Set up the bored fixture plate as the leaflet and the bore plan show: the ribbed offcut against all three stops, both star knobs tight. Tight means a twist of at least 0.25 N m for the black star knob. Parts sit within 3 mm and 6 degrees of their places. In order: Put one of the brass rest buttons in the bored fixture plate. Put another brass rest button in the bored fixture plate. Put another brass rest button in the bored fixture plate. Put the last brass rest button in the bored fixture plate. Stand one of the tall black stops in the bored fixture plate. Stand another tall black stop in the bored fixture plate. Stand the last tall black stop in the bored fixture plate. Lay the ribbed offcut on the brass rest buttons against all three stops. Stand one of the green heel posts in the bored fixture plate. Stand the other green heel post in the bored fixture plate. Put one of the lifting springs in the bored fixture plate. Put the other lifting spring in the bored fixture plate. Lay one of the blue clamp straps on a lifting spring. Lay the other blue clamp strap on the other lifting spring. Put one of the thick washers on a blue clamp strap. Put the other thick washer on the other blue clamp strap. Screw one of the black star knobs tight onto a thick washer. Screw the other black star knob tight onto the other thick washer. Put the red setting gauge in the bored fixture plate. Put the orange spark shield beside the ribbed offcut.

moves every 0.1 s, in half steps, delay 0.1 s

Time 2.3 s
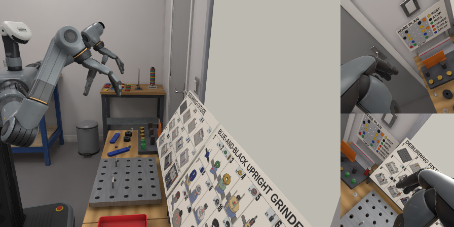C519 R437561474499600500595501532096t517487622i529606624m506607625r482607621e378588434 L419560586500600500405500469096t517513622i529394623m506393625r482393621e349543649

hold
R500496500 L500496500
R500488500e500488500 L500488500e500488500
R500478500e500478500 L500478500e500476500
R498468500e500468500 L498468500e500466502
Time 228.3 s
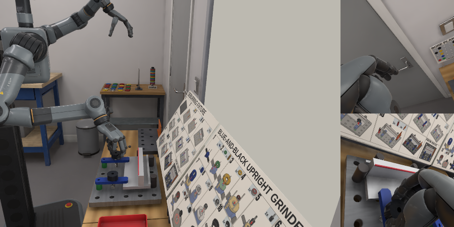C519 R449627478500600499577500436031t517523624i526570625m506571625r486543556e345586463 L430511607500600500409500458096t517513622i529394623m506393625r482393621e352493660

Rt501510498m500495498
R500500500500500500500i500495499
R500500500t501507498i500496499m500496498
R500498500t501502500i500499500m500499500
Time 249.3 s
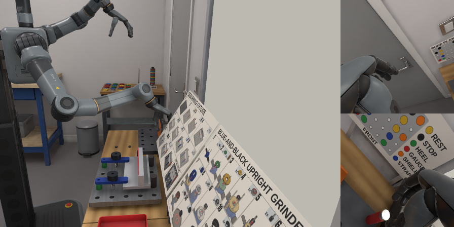C519 R496620530503599487597500525034t516522624i526572625m506573625r487540567e398580477 L430511607500600500409500458096t517513622i529394623m506393625r482393621e352493660

R498554500t500501500i500499500m500499500r500499500
R498548500t500508498i500495499m500495499r500500499
R500530500t500496501i500501500m500501501
R498512500i500500501m500500501r500500501
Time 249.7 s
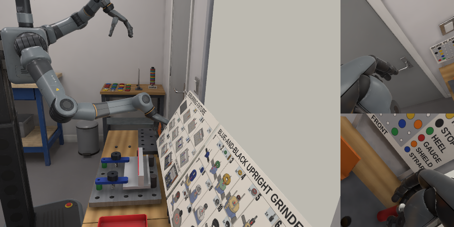C519 R496632531504599487597500525025t517528623i526569624m506569624r487540566e396582478 L430511607500600500409500458096t517513622i529394623m506393625r482393621e352493660

Ri500501501m500501501r500500501
hold
hold
hold
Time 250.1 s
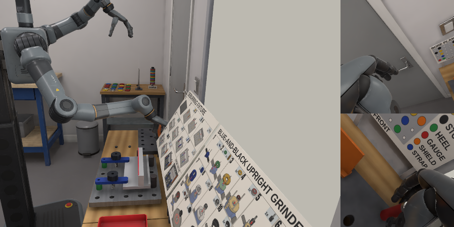C519 R496633531504599487597500525028t517525623i526569625m506569625r487540567e396582478 L430511607500600500409500458096t517513622i529394623m506393625r482393621e352493660

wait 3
Rt500504500i500495499m500495499
Rt500510500i499489499m500490499
R502500501t500503499i500498499m500498499
Rt501509498i500497499m500497499r500500498
Rt501515495i500495498m500494497r500500497
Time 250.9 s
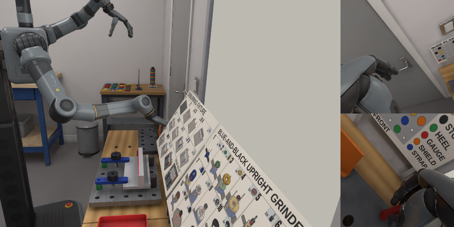C519 R496633531504599487597500525016t517530624i525562624m506564625r487540567e396582478 L430511607500600500409500458096t517513622i529394623m506393625r482393621e352493660

Rt502520493i499491497m500491496
Rt501517494m500490496r500500497
Rt501513496i500495499r500500497
Rt500510497i500496499m500491497
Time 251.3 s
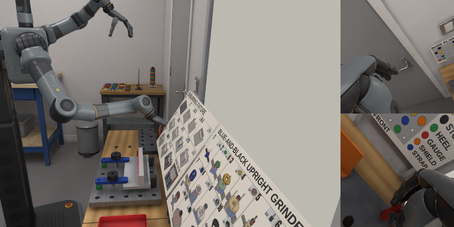C519 R496633531504599487597500525012t518534622i525560623m506565624r487540563e396582478 L430511607500600500409500458096t517513622i529394623m506393625r482393621e352493660

Rr500500497
hold
R500494498i500497499r500500497
R498480499
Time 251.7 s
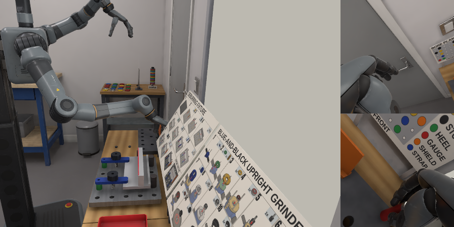C519 R496633531504599487597500525012t517533622i525560623m506564624r487540560e396582478 L430511607500600500409500458096t517513622i529394623m506393625r482393621e352493660

R500466500
R500456502r500501499
R492458502500498500500t501513496i500496499m500491496
R471470501500492500500t501515495i500495499m500490496r500501499
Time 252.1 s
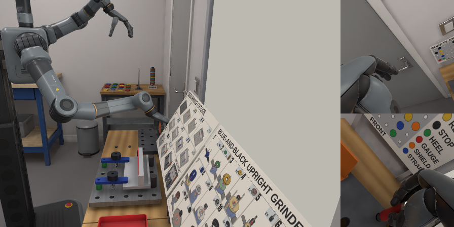C519 R496626531504599487597499526012t517533622i525560623m506564624r487541558e397581477 L430511607500600500409500458096t517513622i529394623m506393625r482393621e352493660

R445484493500486500500t501517494i500493498m500488495r500501499
R421494470501482498500t501517494r500501499
R404498445501480498500t501519494i499492498m500487495r500502499
R398500428500480500500
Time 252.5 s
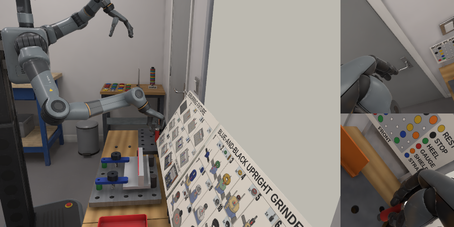C519 R485624528506599488594498534012t517534622i525560623m506564624r487542557e389582468 L430511607500600499409499458096t517513622i529394623m506393625r482393621e352493660

R398498420500482500500e404458404
R399496418500482500500
R399496418500482500500
R397494418500484500500
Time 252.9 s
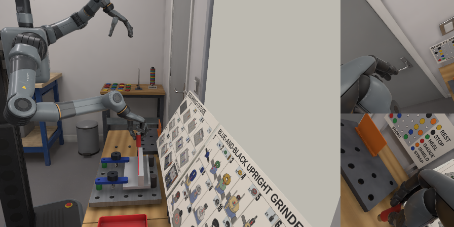C519 R463624512509599489588497547011t517534623i525559624m506564625r486543556e368574449 L430511607500600500409500458096t517513622i529394623m506393625r482393621e352493660

R400492420500484500500
R405490424500486500500
R418492436500488500500
R441506453500492500500
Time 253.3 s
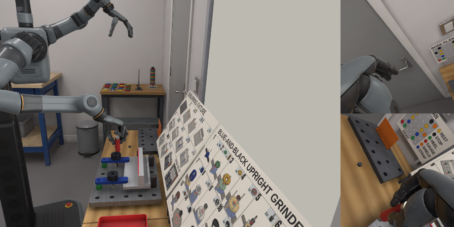C519 R442622495511599491582496557011t517534623i525559624m506564625r486543556e344556437 L430511607500600500409500458096t517513622i529394623m506393625r482393621e352493660

R464516470500494502500
R484512485
R497504497498500500500
hold
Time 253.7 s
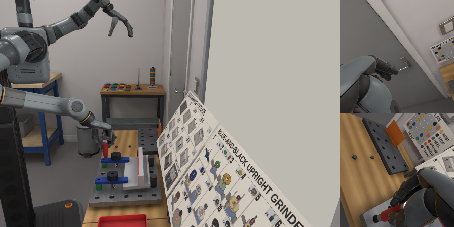C519 R433624488511599492579496561011t517534623i525559624m506564625r486543556e336548435 L430511607500600500409500458096t517513622i529394623m506393625r482393621e352493660

hold
hold
R498504500500500502500
R498508500
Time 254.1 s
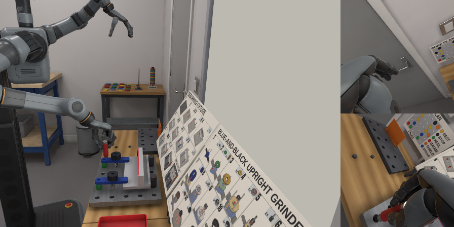C519 R433625488511599491580496560011t517534623i525559624m506564625r486543556e336548435 L430511607500600500409500458096t517513622i529394623m506393625r482393621e352493660

R498510500
R499508502502500500500
R499508502
R500508500
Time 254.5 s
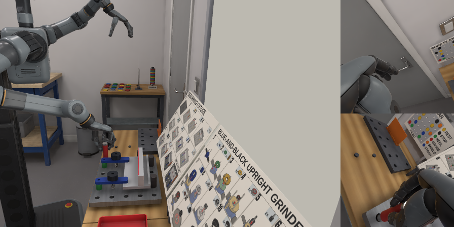C519 R433627488510599492580497560011t517534623i525559624m506564625r486543556e336549435 L430511607500600500409500458096t517513622i529394623m506393625r482393621e352493660

R500508500
R500508500
R500508500
R500508500
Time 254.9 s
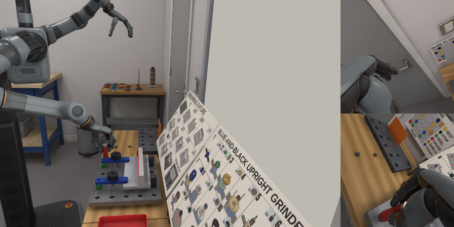C519 R433629488510599492580496560011t517534623i525559624m506564625r486543556e336551436 L430511607500600500409500458096t517513622i529394623m506393625r482393621e352493660

R498508500
R498508500
R500510500
R500508500
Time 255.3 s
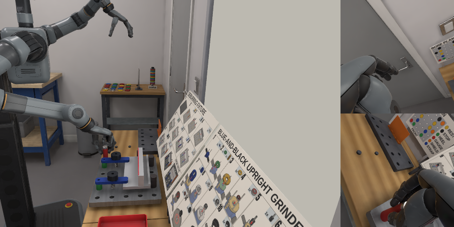C519 R433631488510599492580496560011t517534623i525559624m506564625r486543556e336552436 L430511607500600500409500458096t517513622i529394623m506393625r482393621e352493660

hold
hold
hold
Rt501512496i500496499m500491497
Rt500503499i500499499m500498499
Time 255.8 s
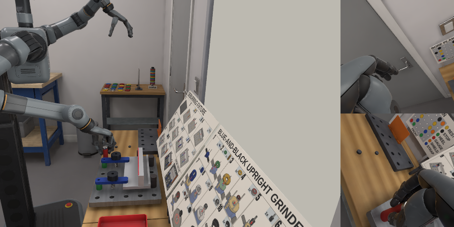C519 R433631488511599492580496560012t517533623i525559624m506564625r486543556e336552437 L430511607500600500409500458096t517513622i529394623m506393625r482393621e352493660

R500504500t500499500i500501500m500501500
R500500498t500499500i500502500m500502500
R500480498t500498500i500502500m500502500
R500456500t500498500i500503500m500502500
R501444506t500494500i501507500m500505500r500499503
R508446515500502502500t500494500i501507501m500503500r500498506
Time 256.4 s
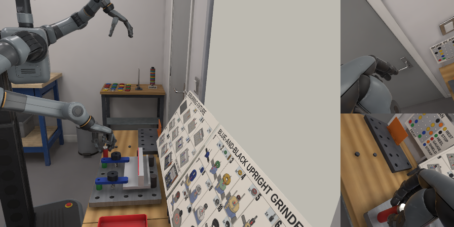C519 R433627488511599492580496560017t517530623i525561624m506567625r486543556e336549435 L430511607500600500409500458096t517513622i529394623m506393625r482393621e352493660

R529460542500508502500m500501500r500497506
R551474574500514502500r500498507
R567486597503518503500i500501500
R574492607503518503500
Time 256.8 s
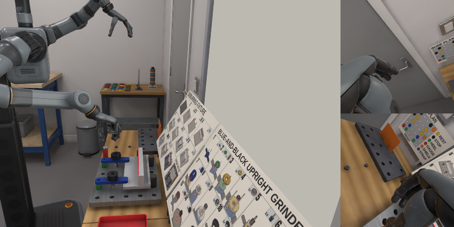C519 R438618497509599492583497556028t516525623i525568625m506570625r487540563e343554436 L429510607500600500409500458096t517513622i529394623m506393625r482393621e352493660

R575494611503520503500r500500502
R575492611505520503500
R573492612505520503500
R573492612505518503500
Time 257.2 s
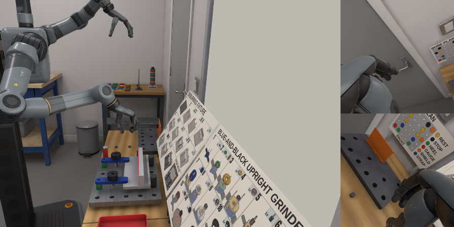C519 R455617520504600493590499543028t516525623i526569625m506570625r487540566e367573448 L430511607500600500409500458096t517513622i529394623m506393625r482393621e352493660

R575492611506518501500
R575492611506520501500
R575492611504520501500
R574492609504518501500
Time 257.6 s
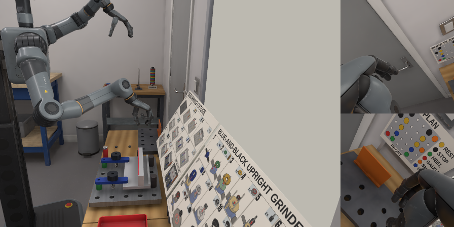C519 R471615544501600496596500529028t516525623i526569625m506569625r487540567e388583471 L430511607500600500409500458096t517513622i529394623m506393625r482393621e352493660

R569496605506518501500
R563500596506516501500
R546510569504512499500e539482573
R531520542502508500500
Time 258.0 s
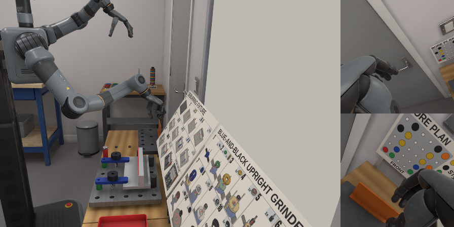C519 R486614567499600499599501517028t516525623i526569625m506569625r487540567e403582495 L430511607500600500409500458096t517513622i529394623m506393625r482393621e352493660

R514518517
R503508505
hold
hold
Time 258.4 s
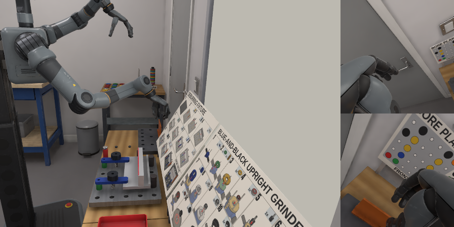C519 R490617573499600499599501513028t516525623i526569625m506569625r487540567e407580502 L430511607500600500409500458096t517513622i529394623m506393625r482393621e352493660

R500520500501502498500t500502500i500498500m500497500
R498540500t500504500i500495500m500495500
R498548499501500498500m500495500
R500542500t500503501
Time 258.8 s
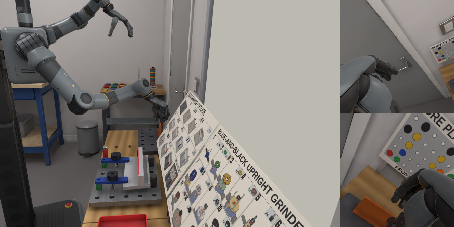C519 R490621573500600500599500512024t516526623i525567625m506567625r487540567e405581502 L430511607500600500409500458096t517513622i529394623m506393625r482393621e352493660

R500526498t501502500m500498499
Rt501509498i500495499m500495498r500500498
Rt500502500i500499500m500499500r500501500
Rt500499500r500500501
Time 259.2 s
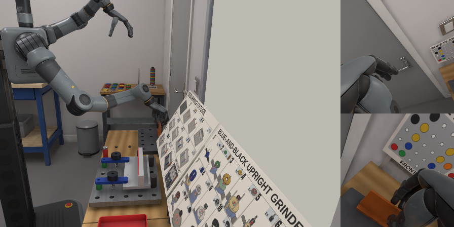C519 R490627573501600501599499512016t517531623i525563624m506563624r487540566e404583502 L430511607500600500409500458096t517513622i529394623m506393625r482393621e352493660

Rt500498501i500499501m500499501r500500501
R500500500t500503500i500496500m500496500
Ri500495500m500495500
Rt500504500i499494500m500495500
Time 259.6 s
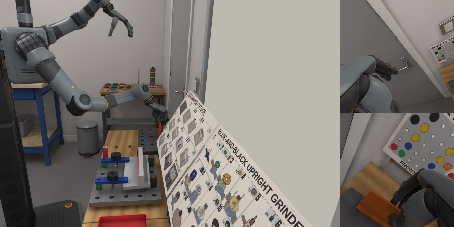C519 R490627573501600501599499512013t517532623i525561625m506561625r487540567e404583502 L430511607500600500409500458096t517513622i529394623m506393625r482393621e352493660

Rt500503500i500495500m500495500
Rt500503500i499494500m500495500
Rt500504501m500501500
Rt499500500i500498499m500499499
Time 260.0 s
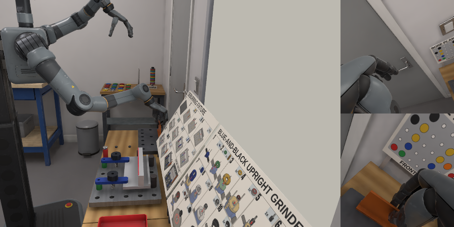C519 R490627573501600501599499512003t517536623i524555625m506555625r487540567e404582502 L430511607500600500409500458096t517513622i529394623m506393625r482393621e352493660

Rt501511496i499494497m500494497r500500499
Rt503523489i499487494m500487494r500500497
Rt505531484i499483492m500485492
Rr500500497
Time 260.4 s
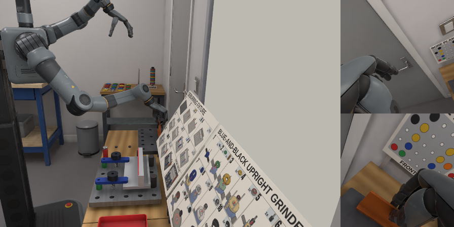C519 R490627573501600501599499512000t517538623i524553625m506554624r487540566e404583502 L430511607500600500409500458096t517513622i529394623m506393625r482393621e352493660

R498496500i499483492m500485492r500500497
R498482500t504529486r500500497
R498466500r500500497
R500454500
